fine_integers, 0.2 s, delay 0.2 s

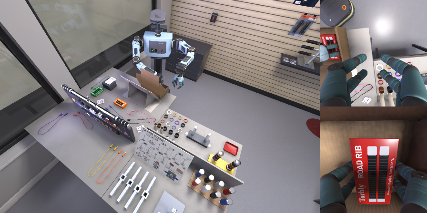R 492 40 805, 0 -1 -100, 55 84 -1, 64, tips 19 -39 131, 19 41 131, -19 40 131, -19 -40 131. L 603 238 1021, 0 0 -100, 57 82 0, 26, tips 18 21 130, 19 -21 131, -19 -21 131, -19 21 131. Base. Camera 1587 102 1930, -62 -2 -79, -6 100 3
49196,3990,80540,-8950,-30089,112,6373,1864,-3922,13100,1857,4071,13118,-1857,4039,13098,-1857,-3967,13105,60312,23826,102090,9330,29996,-59,2615,1847,2121,13041,1857,-2114,13088,-1857,-2076,13074,-1857,2075,13086,0,0,0

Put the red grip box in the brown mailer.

49220,4035,80409,-8935,-30052,-5,4896,1864,-3322,13100,1857,3170,13118,-1857,3139,13098,-1857,-3168,13105,60057,23889,102012,9332,29999,-42,2586,1846,2101,13036,1857,-2164,13060,-1857,-2086,13069,-1857,2175,13098,6,-2,-1
